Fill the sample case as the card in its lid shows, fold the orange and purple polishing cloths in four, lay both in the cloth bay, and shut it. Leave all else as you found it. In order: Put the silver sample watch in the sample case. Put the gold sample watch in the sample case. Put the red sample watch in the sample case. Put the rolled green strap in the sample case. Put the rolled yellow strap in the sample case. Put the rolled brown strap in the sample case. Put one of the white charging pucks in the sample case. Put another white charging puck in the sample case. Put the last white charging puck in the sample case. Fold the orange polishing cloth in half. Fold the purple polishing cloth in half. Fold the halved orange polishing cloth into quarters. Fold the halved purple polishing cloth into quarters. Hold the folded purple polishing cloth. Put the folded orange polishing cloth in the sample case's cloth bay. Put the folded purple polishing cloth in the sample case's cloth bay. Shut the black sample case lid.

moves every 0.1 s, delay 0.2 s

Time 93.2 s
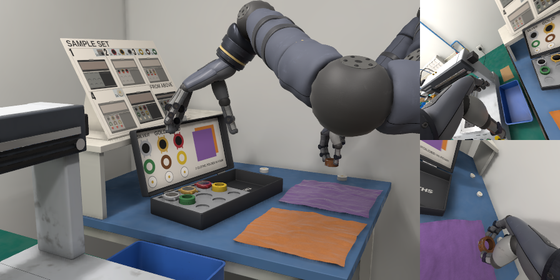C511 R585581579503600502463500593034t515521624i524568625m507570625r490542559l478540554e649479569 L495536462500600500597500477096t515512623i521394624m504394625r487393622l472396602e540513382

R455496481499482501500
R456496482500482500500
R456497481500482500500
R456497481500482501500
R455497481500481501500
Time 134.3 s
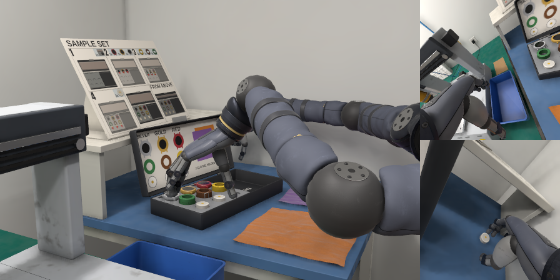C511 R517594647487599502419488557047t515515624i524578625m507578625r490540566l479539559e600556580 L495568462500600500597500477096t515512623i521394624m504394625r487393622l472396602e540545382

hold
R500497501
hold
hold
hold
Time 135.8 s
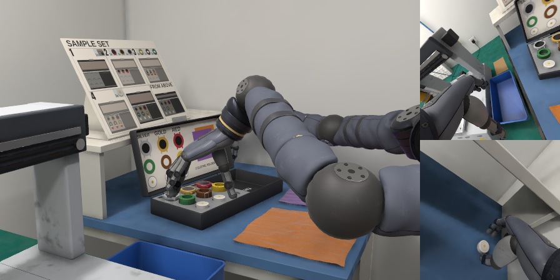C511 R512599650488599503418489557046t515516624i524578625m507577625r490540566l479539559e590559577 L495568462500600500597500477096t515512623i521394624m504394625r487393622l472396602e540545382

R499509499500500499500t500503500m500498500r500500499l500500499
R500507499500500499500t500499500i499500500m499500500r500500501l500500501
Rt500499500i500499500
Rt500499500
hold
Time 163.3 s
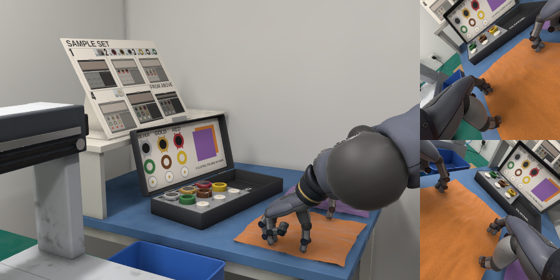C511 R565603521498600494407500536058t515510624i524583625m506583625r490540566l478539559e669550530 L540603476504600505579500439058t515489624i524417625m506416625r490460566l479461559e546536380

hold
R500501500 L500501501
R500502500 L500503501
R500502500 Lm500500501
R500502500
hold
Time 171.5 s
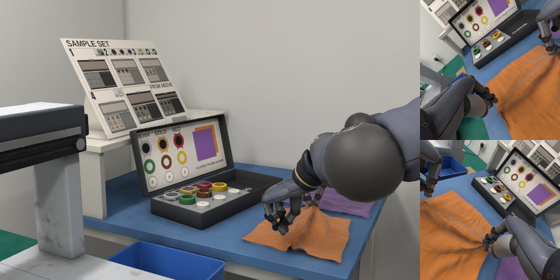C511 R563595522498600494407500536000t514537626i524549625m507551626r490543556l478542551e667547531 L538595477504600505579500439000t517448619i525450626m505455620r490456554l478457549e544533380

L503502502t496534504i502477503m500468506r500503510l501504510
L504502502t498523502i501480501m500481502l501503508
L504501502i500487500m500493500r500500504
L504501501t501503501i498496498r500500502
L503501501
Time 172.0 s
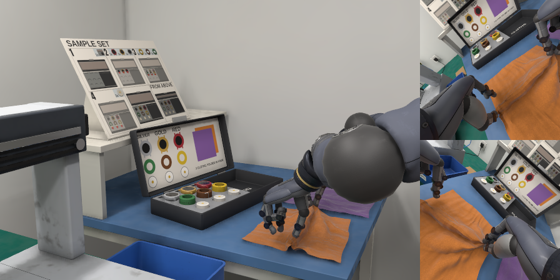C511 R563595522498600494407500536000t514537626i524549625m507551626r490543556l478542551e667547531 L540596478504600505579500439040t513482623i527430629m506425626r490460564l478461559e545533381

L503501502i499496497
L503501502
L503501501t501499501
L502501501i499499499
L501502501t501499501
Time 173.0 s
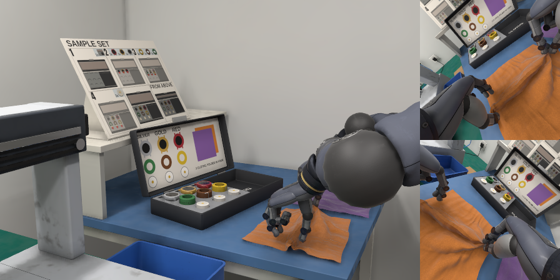C511 R563595522498600494407500536000t514537626i524549625m507551626r490543556l478542551e667547531 L542599479504600505579500439044t515482624i524424626m506423626r490460566l478461559e546536383

L500508500e500501501
L500506500e500500501
R500500500 L500503500e500500501
L501502500
hold
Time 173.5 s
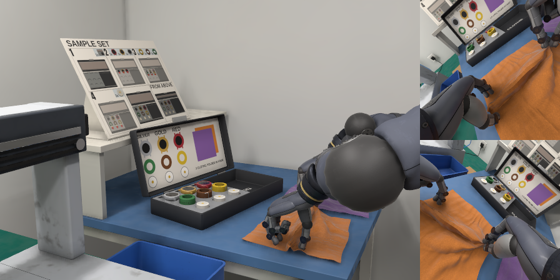C511 R563595522498600494407500536000t514537626i524549625m507551626r490543556l478542551e667547531 L542603479504600505579500439044t515482624i524424626m506423626r490460566l478461559e546537383

hold
L500501500
Lm501501499
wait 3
Lt500495500i500506500m500504501
hold
Li500506499m500504500
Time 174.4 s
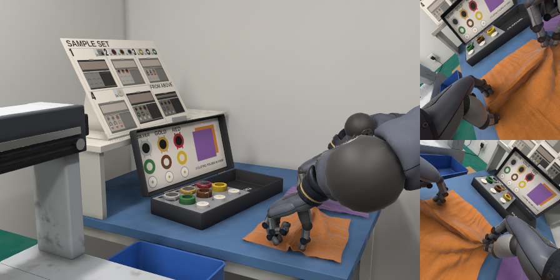C511 R563595522498600494407500536000t514537626i524549625m507551626r490543556l478542551e667547531 L542604479504600505579500439042t515482624i524425626m507425625r490460566l478461559e546537383

Lt500496500i500506500m500505500
Lt500496500i500505500m500505500
Lt500496500i500505500m500505500
Lt500496500i500506500m500505500
Lt500496500i500505500m500505500
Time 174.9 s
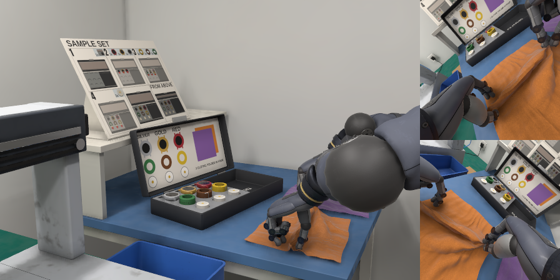C511 R563595522498600494407500536000t514537626i524549625m507551626r490543556l478542551e667547531 L542603479504600505579500439027t515475624i524435625m507431625r490460566l478461559e546537383

Lt500496500i500505500m500505500
Lt500495500i500506500m499505500
Lt500496500i500506500m499505500
Lt500495500i500506500m500505500
Lt500495500i500506500m500505500
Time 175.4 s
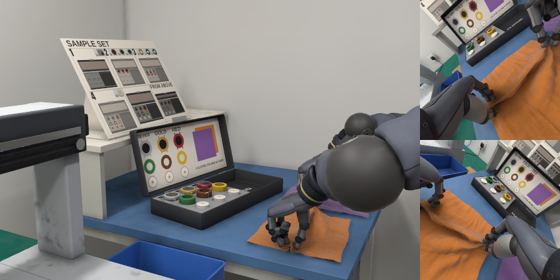C511 R563595522498600494407500536000t514537626i524549625m507551626r490543556l478542551e667547531 L542603479504600505579500439012t515468624i524444626m506438625r490460566l478461559e546537383

Lt500495500i500506499m500505500
Lt500495500i499507498m500505500
Lt500495500m500505500
Lt500494500m500505500
Lt500492499m500506499
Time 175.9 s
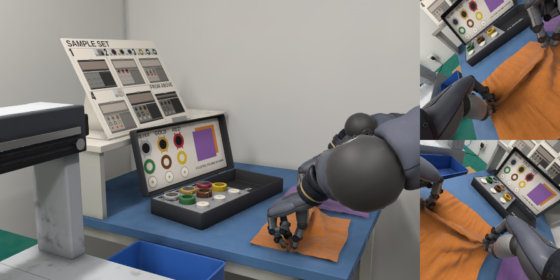C511 R563595522498600494407500536000t514537626i524549625m507551626r490543556l478542551e667547531 L542603479504600505579500439000t515463625i524451625m506445626r490460566l478461559e546537383

Lt500496499m500506499
Lt500495498i499502499m500502499
Lt501488497i498503499m499504498r500500499
Lt501482494i498506498m499507496r500500497l501499498
Lt502477492i497509497m499509495
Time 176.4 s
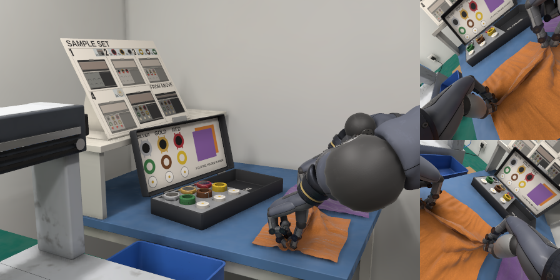C511 R564595522498600494407500536000t514537626i524549625m507551626r490543556l478542551e667547531 L542603479504600505579500439000t515462626i524450625m506448626r490460566l478461559e546537383

Lr500500497l501500497
Lm499509495r500500497l500500498
Ll500500498
Lr500500497l500500498
Ll501499498
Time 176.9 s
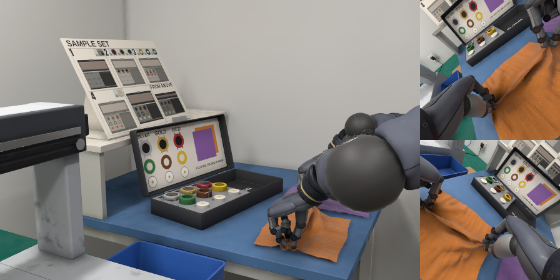C511 R564595522498600494407500536000t514537626i524549625m507551626r490543556l478542551e667547531 L542603479504600505579500439000t514461625i524451625m506448626r490460560l479460555e546537383

Lr500499497l500499498
Ll500499498
Lr500499498l500499498
hold
Lr500499499l500499499
R499498500 L499498500
R498493501 L498492500r499499499
R497487502 L497485501r499498499
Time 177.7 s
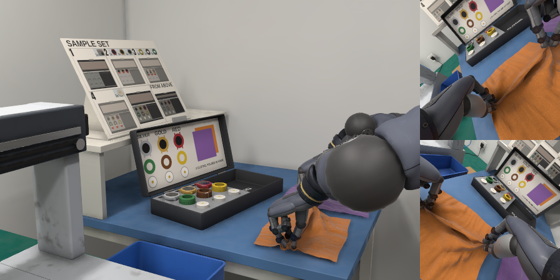C511 R563595522498600494407500536000t514537626i524549625m507551626r490543556l478542551e667547531 L542603479504600505579500439000t514460625i524451625m506448625r490458557l478458551e546537383

R496484502 L497480501
R495482503 L496477501
R493480504 L494476502
R493480504 L493475503
R492480504 L492473504
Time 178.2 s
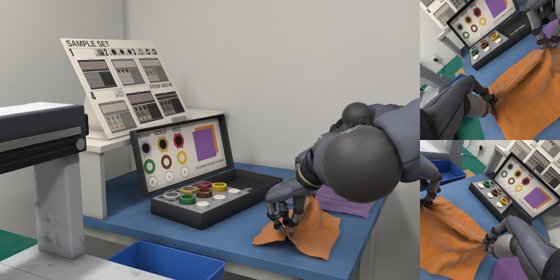C511 R561586523497600494407500536000t514537626i524549625m507551626r490543556l478542551e664543532 L540593480504600505579500439000t514460625i524450625m506448625r490457556l478458551e544533383

R491480505 L491473505e494485503
R489481506 L489475506
R488482506 L488477506
R487485507e488486500 L486480507
R486487507 L485482508
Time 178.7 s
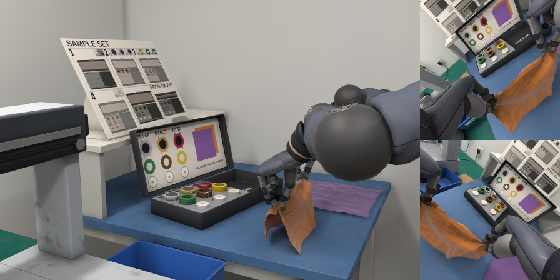C511 R556576526498600494407500536000t514537626i524549625m507551626r490543556l478542551e659537533 L535579483504600505579500439000t514460625i524450625m506448625r490457556l478458551e542526384

R486488507 L484485509
R487489507 L484487508
R488491506 L485489507
R491494505 L489492506
L495496503
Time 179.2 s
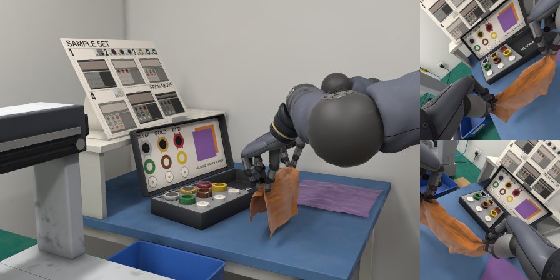C511 R548570530498600493407500536000t514537626i524549625m507551626r490543556l478542551e652532531 L526572487504600505579500439000t514460625i524450625m506448625r490457556l478458551e540523388

hold
L500500500
hold
R500500500
hold
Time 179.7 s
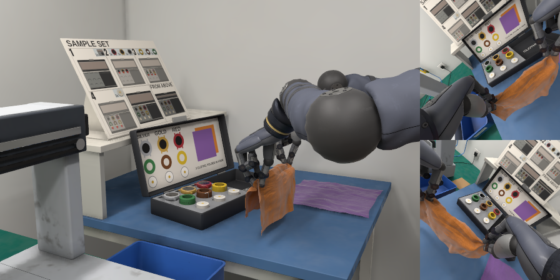C511 R547569530498600494407500536000t514537626i524549625m507551626r490543556l478542551e651531531 L525571488504600505579500439000t514460625i524450625m506448625r490457556l478458551e540523389

hold
hold
hold
hold
hold
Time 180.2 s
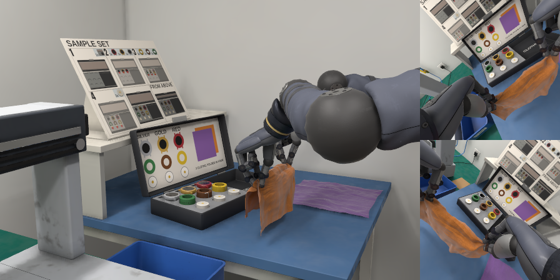C511 R547569530498600494407500536000t514537626i524549625m507551626r490543556l478542551e651531531 L525571488504600505579500439000t514460625i524450625m506448625r490457556l478458551e540523389

hold
hold
hold
hold
R502505500 L502505498501500501500
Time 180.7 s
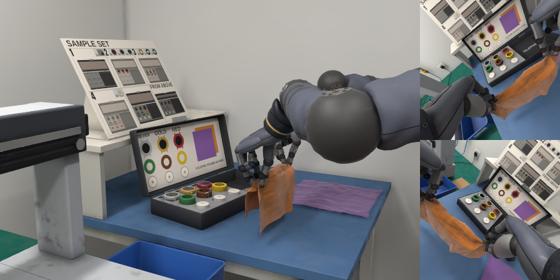C511 R547569530498600494407500536000t514537626i524549625m507551626r490543556l478542551e651531531 L525571488504600505579500439000t514460625i524450625m506448625r490457556l478458551e540523389

R505510499500500501500 L504510496
R507514498501500502500 L506513495501500501500
R509514498501500503500 L506513495502500502500
R511514497501500504500 L509514493502500503500
R512514497502500504500 L511513493503500504500
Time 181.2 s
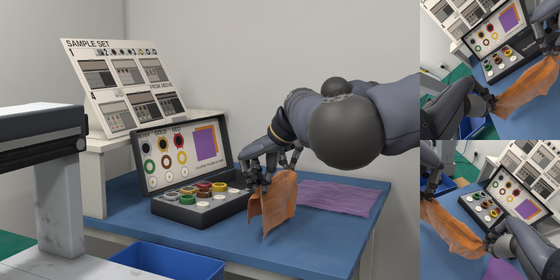C511 R550574529495600494407497536000t514537626i524549625m507551626r490543556l478542551e655535531 L527576486502600507579503439000t514460625i524450626m506448625r490457556l478458551e541525386

R514514495502500505500 L513514492504500505500
R516515494502501506500 L515514491504499505500
R518515492503501506500 L516515490503499505500e504507490
R518514491503500506500 L517515490503500505500
R518514492502500506500 L517515490504500505500
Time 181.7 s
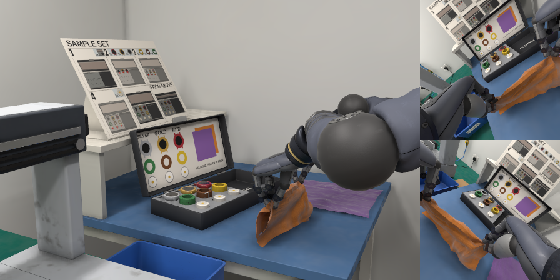C511 R557582526485599498408487537000t514537626i524549625m507551626r490543556l478542551e666543533 L534583482494599514579513440000t514460625i524450626m506448625r490457556l478458551e543530381

R519515492502500506500 L518515490504500505500
R519515492503500506500 L517514490504500506500
R519515492503500506500e524514498 L517514490504500506500
R518514492502500506500e524513498 L518514490504500505500
R518514491502500506500 L518513490504500505500
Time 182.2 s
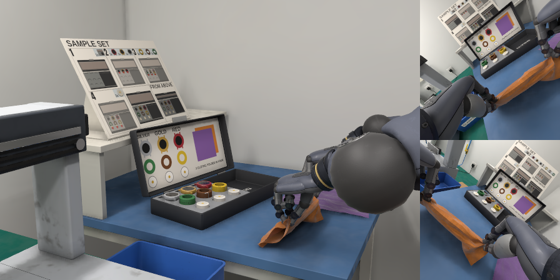C511 R566590521474597503410475536000t514538626i524549625m507551626r490543556l478542551e679552532 L543591478484596521577526441000t514460625i524450626m506448625r490457556l478458551e547536376

R518513491502500506500 L517512490503500505500
R518512492502500505500 L518511490503500504500
R517511493502500504500 L517510491503500504500e506508496
R516510493502500504500 L516509492503500504500
R515509493502500504500 L514509492502500504500
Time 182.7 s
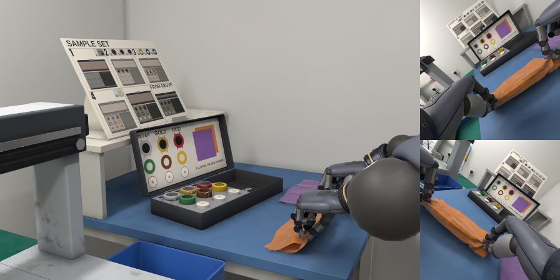C511 R575596517465593506413465534000t514538626i524549625m507551626r490543556l478542551e691559528 L552597473476593527574535443000t514460625i524450626m506448625r490457556l478458551e551542373

R514509494502500504500 L514508492502500503500
R513507495501500503500 L513506493502500502500
R511506495501500503500 L511505494502500502500
R507503497 L506503497
hold
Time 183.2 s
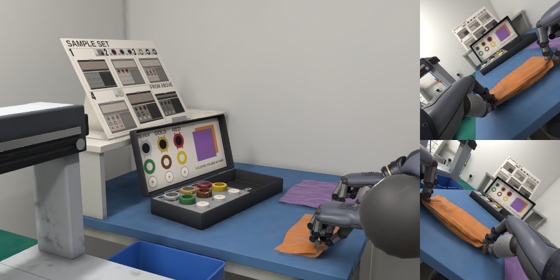C511 R581600513459591509415458533000t514538626i524549625m507551626r490543556l478542551e700564524 L559600469471591531572542445000t514460625i524450626m506448625r490457556l478458551e554547371

hold
hold
L500500499
hold
hold
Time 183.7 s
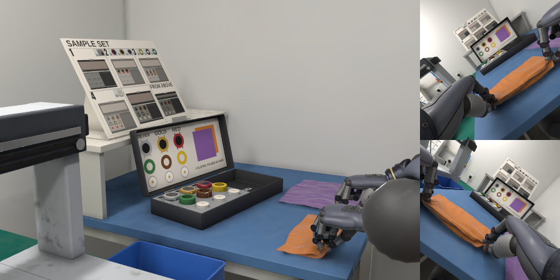C511 R582601513458590509416458533000t514538626i524549625m507551626r490543556l478542551e701564523 L559601469471590531572542445000t514460625i524450625m506448625r490457556l478458551e554547371

hold
Ri495484492 Lt503480492
R500499501t504527488i498493497m499491493r500500502l500499501 L500499500t502489495i499501499m500501498r500501502l501501501
Rt501501497i501513501m500510498r500499503l501498505 L500498500t501507499i501485502m500487500r500501503l501501503
R500498501t500482500i502524501m500521500r500498508l501498507 Lt501520499i500478500m500480500r500502508l501503506
R500498500t500477500i501523500m499519500r500499505l501498506 L500498500t501523500i500476499m500481501r500501505l501502506
R500498499i499516499m499515500l500499504 L500498500t500515500m500488500
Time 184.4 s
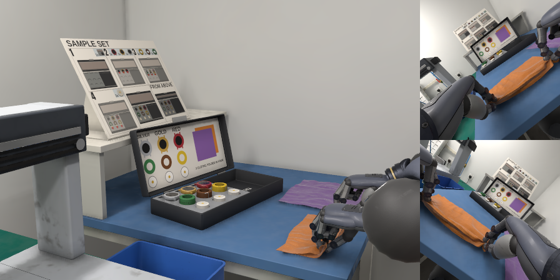C511 R582600513458590509416458533010t515536624i525561626m507561625r490541560l479540555e701564524 L559600469471590531572542445014t515467624i524439628m506437625r490459560l479460555e554547371

R500498499t500493499i498506499m500506499r500500502 Li500493499m500495500r500500502l500500502
Rt500499500i499501500m500502500 L500499500r500500502l500500502
R500498500r500500502 L500498500r500500502
Rr500500502 L500498500
R500498500 L500498500r500501501
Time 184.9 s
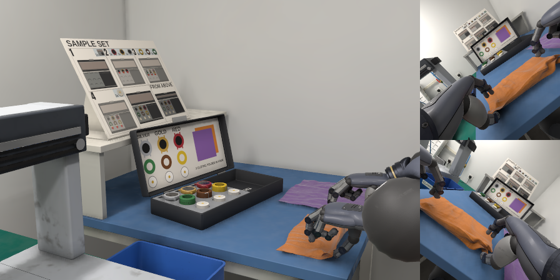C511 R582599513458590509416458533042t515518624i524575626m506575625r490541565l478539559e701564524 L559600469471590531572542445042t515482624i524425625m506425625r490459565l479461560e554547371

R500498500t500498500i500503500m500503500 L500498500t500502500i500498500m500497500
R501496499 L501496500
R502494499t500497500i500503500m500503500 L502494499t500504500i500496500m500496500
R503491499499500498500t500496500i500503500m500503500e498493508 L503491499499500499500m500497500
R503488499498500496500i500503500m500503500 L504488499497500497500t500504500i500496500m500497500
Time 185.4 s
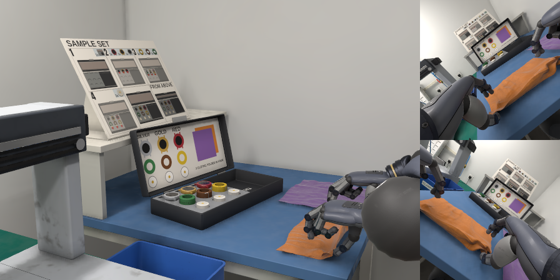C511 R582598513458590509416458533047t515516625i524578626m506578625r490541566l478539559e701563524 L559598469471590531572542445047t515484624i524422625m506422625r490460566l479461560e554546370

R503484498498500494500t500495500i500504500m500504500 L503485499496500495500t500504500i500496500m500496500e492489502
R502483498497500492500 L502483499495500493500
R499482500496500490500t500495500i500504500m500504500 L499481500494500492500t500504500i500496500m500496500
R497481501496500489500 L497481501493500491500m500497500
R495482502496500490500 L495483503493500491500
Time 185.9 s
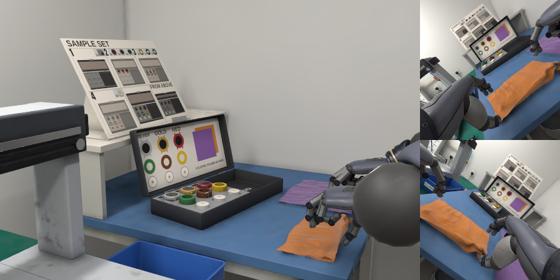C511 R584590512469595504411470535058t515510625i524583626m506583625r490541566l478539559e696557531 L561590468480595524576531442058t515490624i524417625m506417625r490460566l479461560e550541371

R494485503497500491500m500501500 L494485504494500492500
R495492502498500494500 L496491502
R498497501
L500500500500500500500
hold
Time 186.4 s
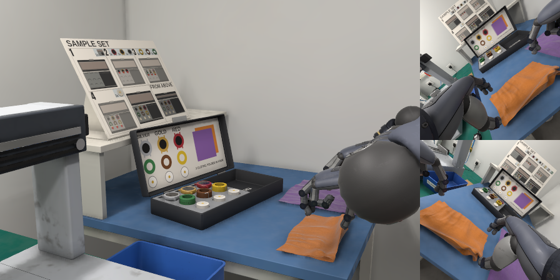C511 R582584513482598500408483536062t515508625i524585626m506585625r490541566l478539559e688552534 L559584469490598516578518440062t515491624i524415625m506415625r490460566l479461560e548537373

hold
R500500500 L500500500
R498500501t500502500i500498500m500498500 L499500500t500499500
R490501505499500499500t501507500i500497500m500497500r500500499 L491501504499500498500t500494500i500502500m500502500l500500499
R480503510499500497500t500503500m500497500r500499500 L481504508498500497500t500496500i500503500m500503500l501500500
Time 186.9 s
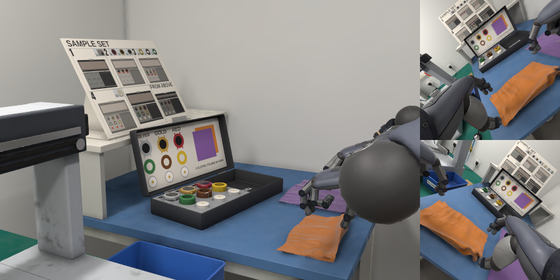C511 R582584513482598500408483536061t515508625i524584626m506585625r490541566l478539559e688552534 L559584469490598516578518440062t515491624i524415625m506415625r490460566l479461560e548537373

R473507514498500496500t500501500 L474508510497500496500t500499500i500501500m500501500
R472512514498500495500t500510499i499494499m500494499r500500498l501500499 L473512511497500496500t500495500i500503500m500503500l500500499
R476515513498500495500t500502500i500497500m500497500r500501500l501500500e476493498 L477514510497500495500t500497500i500503500m500503500l499500500
R482517510498500495500t500504500i500495500m500495500r500500501 L483517507496500495500t500496500i500505500m500505500l500500501e497498508
R489518506499500495500t500502500i500499500m500499500r500500501l500500501 L490519504497500496500t500496500i500505500m500505500l501500500
